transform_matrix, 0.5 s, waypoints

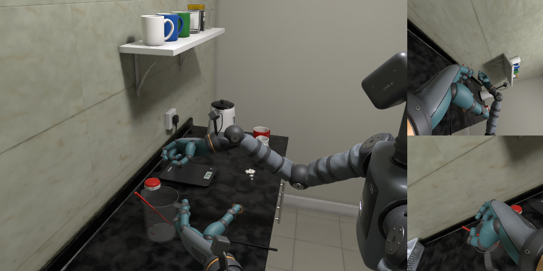R 646 -144 263, 44 76 -48, 87 -50 1, 13, tips 18 27 106, 18 67 108, 7 43 74, -10 40 66, -21 39 60. L 441 116 323, -2 -98 17, -99 5 16, 96, tips 15 12 123, 21 -106 124, 4 -106 125, -13 -107 122, -28 -104 102. Camera 283 708 752, 26 -88 -39, -96 -29 1
right matrix: 0.229 0.868 0.440 0.646 0.418 -0.496 0.761 -0.144 0.879 0.009 -0.477 0.263; gripper: 0.013; thumb: 0.018 0.027 0.106; index: 0.018 0.067 0.108; middle: 0.007 0.043 0.074; ring: -0.010 0.040 0.066; little: -0.021 0.039 0.060
left matrix: 0.168 -0.986 -0.020 0.441 0.168 0.049 -0.985 0.116 0.971 0.162 0.174 0.323; gripper: 0.096; thumb: 0.015 0.012 0.123; index: 0.021 -0.106 0.124; middle: 0.004 -0.106 0.125; ring: -0.013 -0.107 0.122; little: -0.028 -0.104 0.102

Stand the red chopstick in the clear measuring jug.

right matrix: 0.229 0.871 0.435 0.623 0.417 -0.492 0.764 -0.159 0.879 0.007 -0.476 0.288; thumb: 0.018 0.026 0.107; ring: -0.010 0.040 0.065; little: -0.022 0.040 0.059
left matrix: 0.167 -0.986 -0.020 0.441 0.168 0.049 -0.985 0.115 0.972 0.161 0.174 0.323
